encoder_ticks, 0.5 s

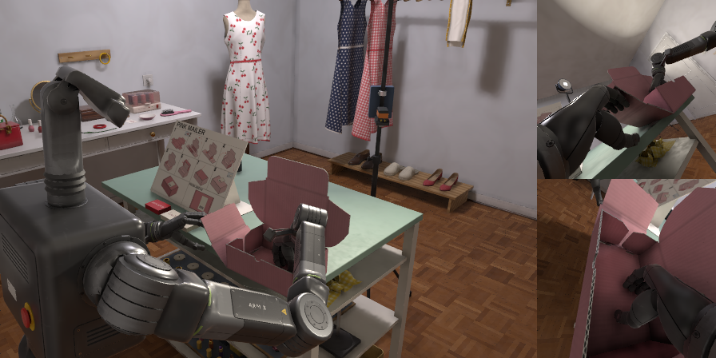R joints 62 16 -50 76 68 -74 -30, 557 -11 817, 0 -1 -100, 30 95 -1, 47, tips 15 16 124, 21 77 125, 4 78 125, -13 78 121, -27 80 110. L joints 3 54 -16 99 -8 38 58, 467 235 848, 58 -68 -44, -28 34 -90, 56, tips 15 -11 125, 21 -82 125, 4 -83 125, -13 -84 122, -27 -83 111. Torso joints 228. Base. Camera -204 -765 1516, 63 68 -37, 73 -68 0
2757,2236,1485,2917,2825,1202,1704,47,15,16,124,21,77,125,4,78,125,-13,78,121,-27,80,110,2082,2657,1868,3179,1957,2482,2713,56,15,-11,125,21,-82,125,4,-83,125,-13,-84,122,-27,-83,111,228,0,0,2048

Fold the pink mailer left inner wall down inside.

2754,2235,1472,2906,2816,1192,1701,32,15,16,124,22,69,125,4,79,126,-13,78,121,-27,80,110,2458,2668,1602,3008,1807,2651,2956,58,15,-11,125,21,-83,125,4,-83,125,-13,-84,122,-28,-87,110,228,0,0,2048
